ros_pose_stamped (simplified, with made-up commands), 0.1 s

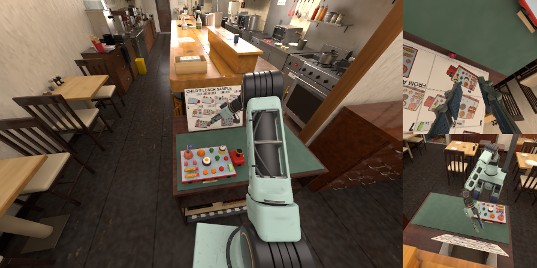R 700 127 130, 28 57 -77, -90 44 1, 35. Base. Camera 1 142 707, 70 6 -71, 8 -100 0
pose: {position: {x: 0.6997, y: 0.1266, z: 0.1300}, orientation: {x: -0.498, y: 0.799, z: 0.182, w: 0.286}}
gripper: {position: 0.0350}
base: {forward: 0.0000, left: 0.0000, turn_left: 0.000}

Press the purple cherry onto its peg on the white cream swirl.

pose: {position: {x: 0.7067, y: 0.1272, z: 0.1140}, orientation: {x: -0.408, y: 0.836, z: 0.160, w: 0.330}}
